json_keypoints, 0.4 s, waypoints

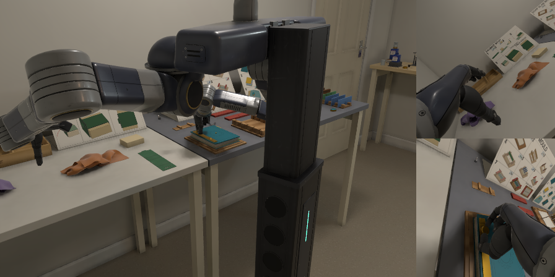R 460 -322 40, 5 -3 -100, 74 -67 6, 8, tips 17 30 107, 18 62 108, 7 45 63, -10 43 56, -22 42 51. L 472 363 223, 47 -28 -84, -72 43 -55, 96, tips 15 12 123, 21 -106 124, 4 -106 125, -13 -107 122, -28 -104 102. Base. Camera -441 761 583, 57 -73 -38, -79 -61 -2
{"right": {"points": [454.9, -318.0, 160.2, 450.0, -312.2, 39.6, 471.0, -331.1, 41.2], "thumb": [16.9, 29.9, 107.0], "index": [17.9, 61.7, 107.5], "middle": [6.7, 44.7, 62.9], "ring": [-10.0, 42.9, 55.9], "little": [-21.9, 41.8, 51.0]}, "left": {"points": [415.5, 396.6, 323.5, 430.1, 387.9, 191.3, 513.2, 337.6, 254.7], "thumb": [15.0, 12.0, 123.1], "index": [21.1, -105.7, 124.2], "middle": [4.0, -106.2, 125.3], "ring": [-12.5, -106.9, 121.6], "little": [-28.1, -104.4, 102.2]}, "base": [0.0, 0.0, 0.000]}

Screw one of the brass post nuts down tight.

{"right": {"points": [457.2, -317.5, 158.7, 454.3, -315.1, 38.3, 467.9, -329.7, 39.4], "thumb": [17.6, 35.0, 103.7], "index": [18.9, 56.7, 105.6], "middle": [6.7, 44.8, 62.9], "ring": [-10.1, 43.1, 55.7], "little": [-21.3, 41.0, 50.8]}, "left": {"points": [416.3, 396.5, 323.4, 430.9, 387.7, 191.2, 514.0, 337.4, 254.6]}, "base": [0.2, 0.1, 0.000]}
